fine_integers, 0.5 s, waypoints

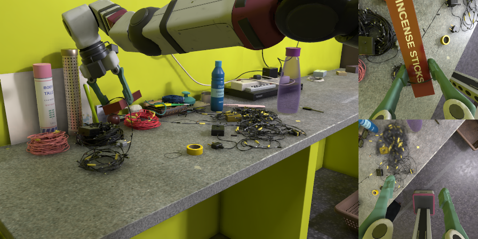R 619 -50 300, 22 12 -97, -31 -93 -18, 100. L 454 550 147, 16 -35 -92, -5 -94 35, 43. Camera -392 372 355, 96 3 -29, 3 -100 0
61945,-5017,30002,-29329,4931,-2997,10000,45358,54997,14653,27742,-333,2299,4275

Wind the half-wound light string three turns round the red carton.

61958,-5071,29970,-29325,4929,-2984,10000,46269,55638,13798,30674,1285,-343,3346
